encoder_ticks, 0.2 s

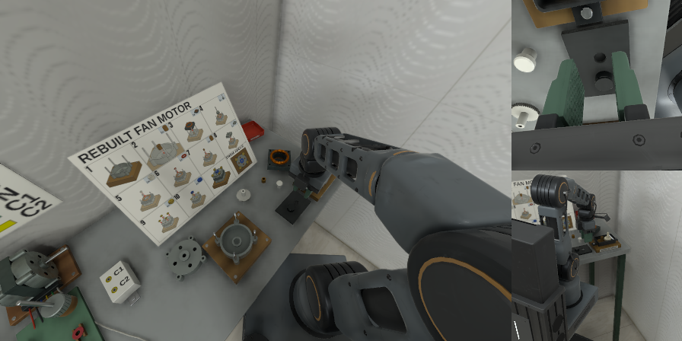R joints -7 -13 135 0 57 47, 329 35 69, 1 0 -100, -64 -77 -1, 28. Torso joints 350. Base. Camera 15 169 551, 62 2 -79, 4 -100 0
1963,1903,3587,2048,2697,2587,28,350,0,0,2048

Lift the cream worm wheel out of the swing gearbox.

2036,1965,3507,2047,2713,2515,26,350,0,0,2048
